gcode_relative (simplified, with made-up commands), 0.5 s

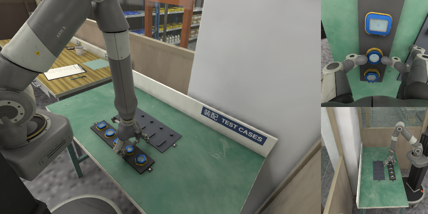R 316 -214 23, 0 0 -100, 94 -35 0, 34, tips 0 -30 157, 30 100 173, 0 27 160, -30 100 174. Base. Camera -180 -493 685, 78 22 -58, 31 -95 6

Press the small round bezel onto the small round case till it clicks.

G91 G1 X-0.1 Y0.1 Z-11.3 A0.0 B0.0 C0.0 S20.0
M100 (index) 0.0 -2.5 1.2
